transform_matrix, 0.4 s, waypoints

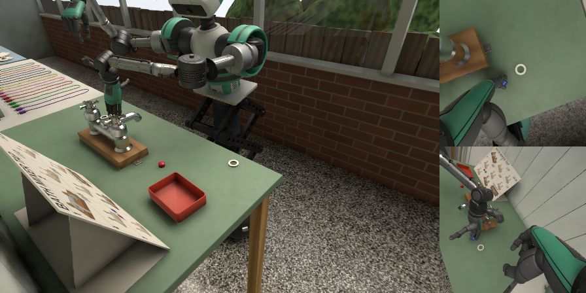R 465 -322 1163, -1 0 -100, 85 53 0, 18, tips 15 24 124, 15 70 125, 6 44 74, -10 40 66, -21 39 59. L 444 -181 922, -70 -36 -62, -64 -5 76, 96, tips 14 36 106, 28 -137 105, 5 -124 122, -13 -131 105, -31 -125 83. Base. Camera 943 839 1380, -61 -56 -56, -66 75 -4
right matrix: -0.532 0.847 -0.006 0.465 0.847 0.532 0.001 -0.322 0.004 -0.005 -1.000 1.163; gripper: 0.018; thumb: 0.015 0.024 0.124; index: 0.015 0.070 0.125; middle: 0.006 0.044 0.074; ring: -0.010 0.040 0.066; little: -0.021 0.039 0.059
left matrix: 0.307 -0.644 -0.701 0.444 -0.931 -0.051 -0.361 -0.181 0.197 0.763 -0.615 0.922; gripper: 0.096; thumb: 0.014 0.036 0.106; index: 0.028 -0.137 0.105; middle: 0.005 -0.124 0.122; ring: -0.013 -0.131 0.105; little: -0.031 -0.125 0.083
base: 0.000 0.000 0.000

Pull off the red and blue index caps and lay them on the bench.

right middle: 0.006 0.043 0.074
left matrix: 0.307 -0.644 -0.700 0.444 -0.931 -0.051 -0.361 -0.181 0.197 0.763 -0.615 0.920; index: 0.024 -0.136 0.105; middle: 0.008 -0.128 0.120; little: -0.032 -0.125 0.083
